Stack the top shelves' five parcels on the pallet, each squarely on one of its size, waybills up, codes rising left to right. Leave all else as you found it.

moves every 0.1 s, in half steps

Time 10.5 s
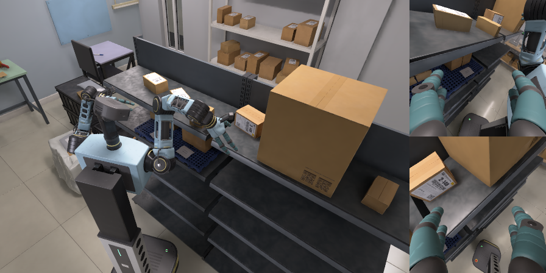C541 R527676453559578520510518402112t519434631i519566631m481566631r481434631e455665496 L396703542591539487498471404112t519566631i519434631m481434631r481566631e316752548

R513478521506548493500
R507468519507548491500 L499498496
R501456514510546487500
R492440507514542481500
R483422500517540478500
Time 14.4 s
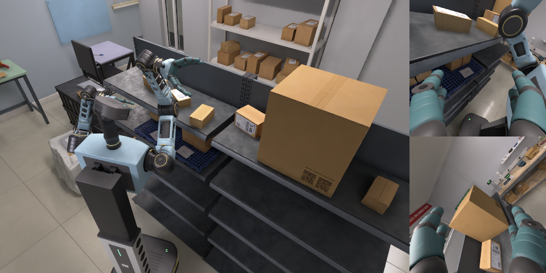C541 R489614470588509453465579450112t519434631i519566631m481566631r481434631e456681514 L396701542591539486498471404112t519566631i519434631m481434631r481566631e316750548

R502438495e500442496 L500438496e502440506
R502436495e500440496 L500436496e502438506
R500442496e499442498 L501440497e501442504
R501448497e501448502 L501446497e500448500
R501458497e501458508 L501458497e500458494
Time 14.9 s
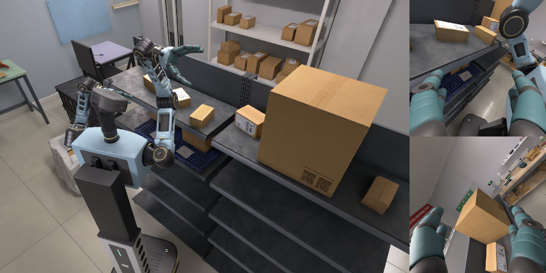C541 R489602470588509453465579450112t519434631i519566631m481566631r481434631e456669513 L396689542591539486498471404112t519566631i519434631m481434631r481566631e317738549

Re501472508 L501474497e499474492
hold
hold
hold
hold
L526488522505498502500
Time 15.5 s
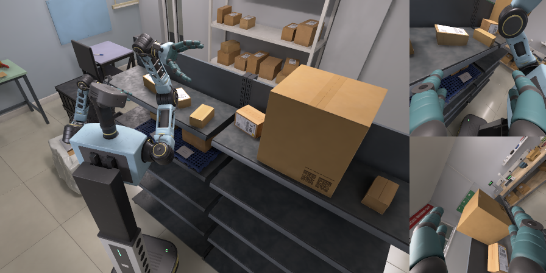C541 R489599470588509453465580450112t519434631i519566631m481566631r481434631e456666515 L396686542591539486498471404112t519566631i519434631m481434631r481566631e316735548

L552478548510494504500
L575468573517492506500
L588464585520490507500
L592462590522488506500
L594462589525486507500
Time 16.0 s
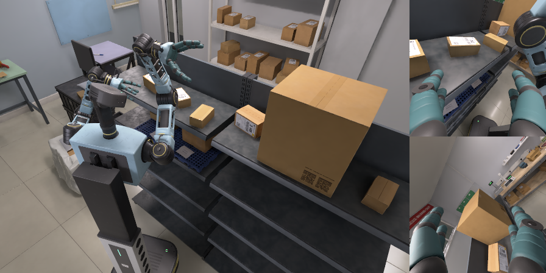C541 R490599470588509453465579450112t519434631i519566631m481566631r481434631e456666515 L409681556590544494503480402112t519566631i519434631m481434631r481566631e325724555

L593462588526486507500
L593462586526484507500e571434521
L586466580524486506500
L575472569520488503500
L550482545513490501500
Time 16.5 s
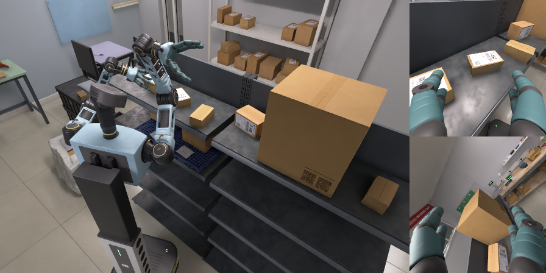C541 R490599470588509453465580450112t519434631i519566631m481566631r481434631e456666514 L427674574587548509512496401112t519566631i519434631m481434631r481566631e338711559

L524490523
hold
R496498495
L497498497502500499500
hold
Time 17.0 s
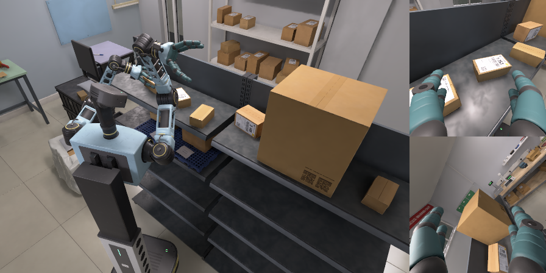C541 R489599470588509453465580450112t519434631i519566631m481566631r481434631e456666514 L430673577587548513515500401112t519566631i519434631m481434631r481566631e340709559

hold
hold
hold
L500498496
L500498494
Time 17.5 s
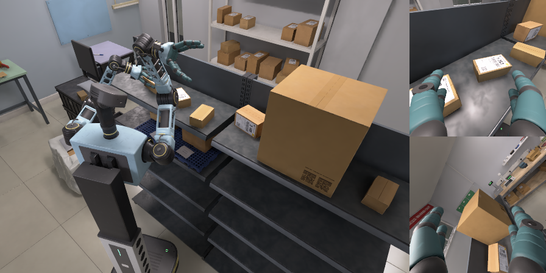C541 R490599470588509453465579450112t519434631i519566631m481566631r481434631e456666514 L431673578587548513515500401112t519566631i519434631m481434631r481566631e340709559

L500496494
hold
hold
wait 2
B498497500
B494493499
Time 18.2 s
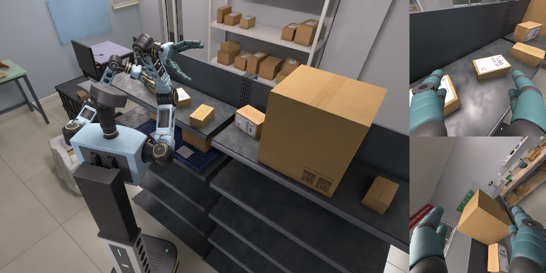C541 R490599470588509453465579450112t519434631i519566631m481566631r481434631e457666514 L431673577587548513515500401112t519566631i519434631m481434631r481566631e340709559

B489488498
B484482497
B480477496
B475472495
B471467495
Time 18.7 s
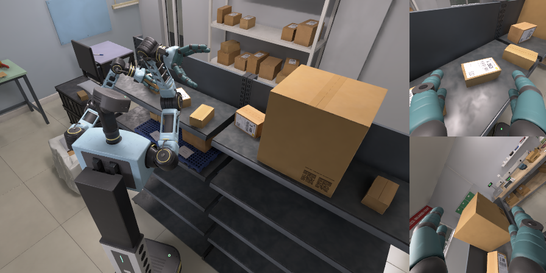C541 R496599457587509452465580451112t519434631i519566631m481566631r481434631e464666502 L439673566587548512514500401112t519566631i519434631m481434631r481566631e348709549

B468463494
B465459493
B461456492
L502500495 B458452493
B455449492
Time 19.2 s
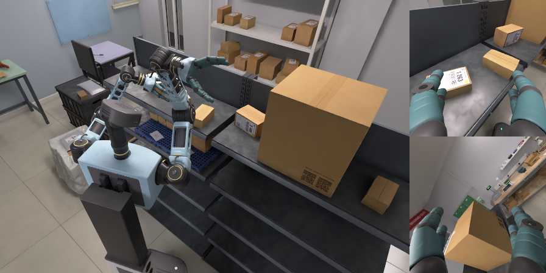C541 R511598432586508449464579451112t519434631i519566631m481566631r481434631e480666477 L456673541587548510511500401112t519566631i519434631m481434631r481566631e366709526

B453446491
B451444491
B450443491
B449442491
B449442490
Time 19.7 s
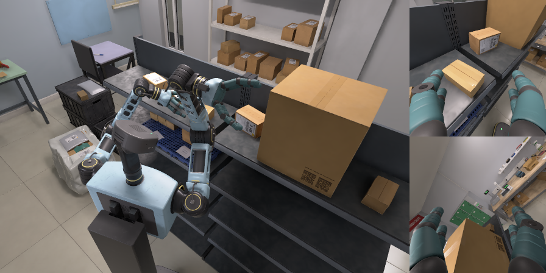C541 R529599399584509447462580453112t519434631i519566631m481566631r481434631e501666442 L477673510587548507508500400112t519566631i519434631m481434631r481566631e388709495

B449442491
B449442491
B450443491
B451445490
B453447491
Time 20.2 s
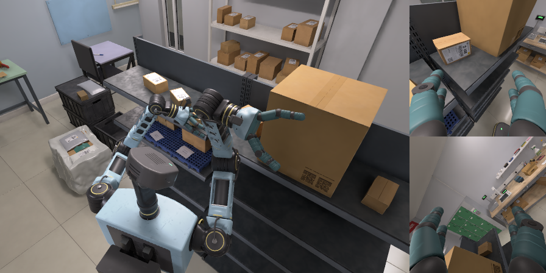C541 R548599361583509444461580454112t519434631i519566631m481566631r481434631e521666405 L500673474588548504505500400112t519566631i519434631m481434631r481566631e410709462

B455449492
B458451492
B460455492
B464458493
B467462494
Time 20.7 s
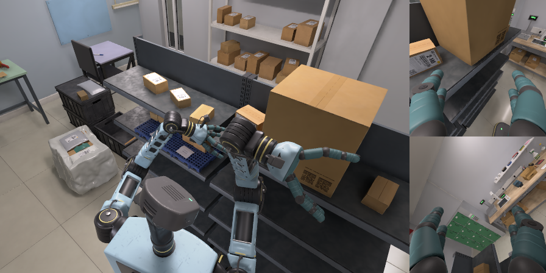C541 R563599328581509442459579455112t519434631i519566631m481566631r481434631e537666374 L518673442588548502502500400112t519566631i519434631m481434631r481566631e427709434

B471467495
B475472496
B480476496
B484481497
B488487498
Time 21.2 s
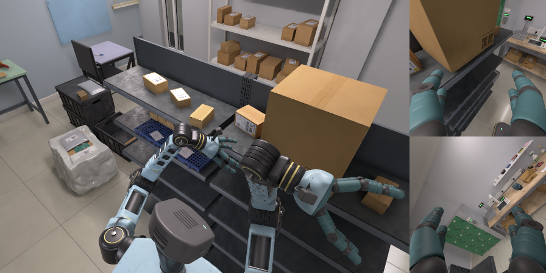C541 R572599308580509441458580456112t519434631i519566631m481566631r481434631e545666357 L529673423588548500500500400112t519566631i519434631m481434631r481566631e437709418

B493492499
hold
hold
hold
hold
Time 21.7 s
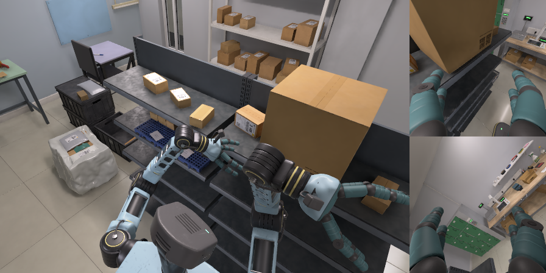C541 R573599305580509440458579456112t519434631i519566631m481566631r481434631e547666354 L530673420588548500500500400112t519566631i519434631m481434631r481566631e438709415

hold
hold
hold
hold
hold
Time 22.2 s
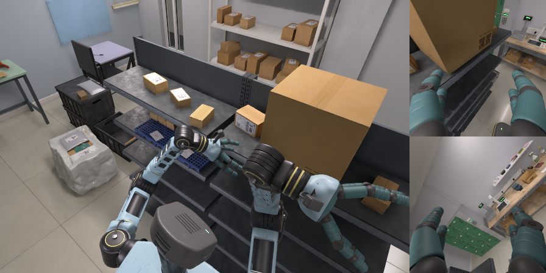C541 R573599304580509440458580456112t519434631i519566631m481566631r481434631e547666354 L530673420588548500500500400112t519566631i519434631m481434631r481566631e438709415

hold
hold
hold
hold
R531516513494500491500t500505500i500495500m500495500r500505500 L486498534500488496500t500495500i500505500m500505500r500495500
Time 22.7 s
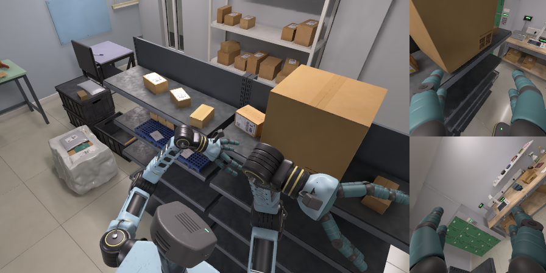C541 R573599305580509440458579456112t519434631i519566631m481566631r481434631e547666354 L530673420588548500500500400112t519566631i519434631m481434631r481566631e438709415

R564534535487498484500 L470498577499476492500
R595554555480496478500t500505500 L456500615500464489500t500495500i500505500m500505500r500495500
R606564565478494477500t500501500i500499500m500499500r500501500 L449504630500458489500t500499500i500501500m500501500r500499500
R607572567477492479500t500510502i500485503m500485503r500515503 L441510632501456491500t500491502i500514503m500514503r500486503
R601578563476486484500t500501500i500499500m500499500r500501500 L432516626500454494500t500499500i500501500m500501500r500499500
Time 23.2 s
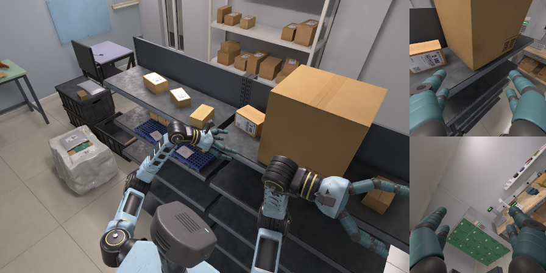C541 R588607314581492442469579446105t519439631i519561631m481561631r481439631e557687361 L524673439589543517519499402106t519561631i519439631m481439631r481561631e430711416

R593584560476480488500t500511502i500483503m500483503r500517503 L424522617500452496500t500489502i500517503m500517503r500483503e454520497
R587590560476474494500t500497499i500504499m500504499r500496499 L418528613500452496500t500503499i500496499m500496499r500504499
R577596564476470499500t500497499i500505498m500505498r500495498 L415534611503452492500i500496498m500496498r500504498
R574602565474466504500 L416538613506452489500
R568606568473462507500i500505498m500505498r500495498 L416540613510452487500
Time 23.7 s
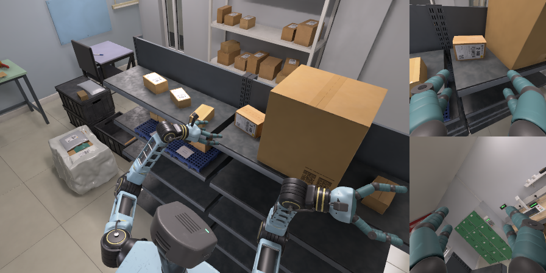C541 R609627329589477461486568428099t519442632i519557632m481557632r481443632e560714362 L506679467579538548553497415099t519558632i519443632m481443632r481557632e419716415

R565608566471460507500 L417540611513452484500
R565608565470460506500 L418540606517452484500i500499500m500499500r500501500
R566608562469460504500 L419540604519452484500e471546481
R566608562470460501500 L426536594518456486500
R566610562470460501500 L438532583517462489500
